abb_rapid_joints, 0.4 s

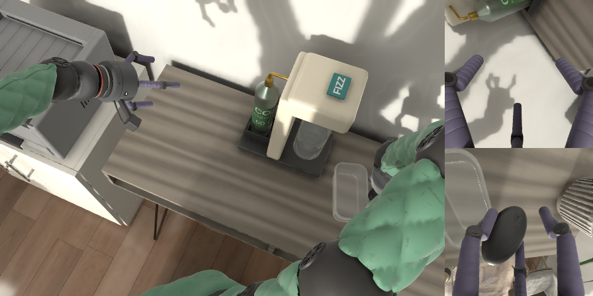R joints 63 4 33 105 102 -21 8, 191 -614 117, -9 -30 -95, 2 -95 30, 65. L joints -19 29 25 83 50 33 -2, 567 -163 327, 15 -76 -64, -29 58 -76, 101. Torso joints 264. Camera 45 -112 1069, 39 -15 -91, -36 -93 0
T_ROB_R: MoveAbsJ [63.4,4.5,33.0,105.0,102.1,-20.9,8.2], vmax, fine, tool0;
T_ROB_R: g_MoveTo 64.8;
T_ROB_L: MoveAbsJ [-19.1,29.1,25.5,83.0,49.5,33.1,-1.8], vmax, fine, tool0;
T_ROB_L: g_MoveTo 101.5;
Set_torso [264.5];

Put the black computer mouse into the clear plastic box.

T_ROB_R: MoveAbsJ [62.0,19.1,9.0,111.4,153.8,-23.5,-37.7], vmax, fine, tool0;
T_ROB_R: g_MoveTo 48.0;
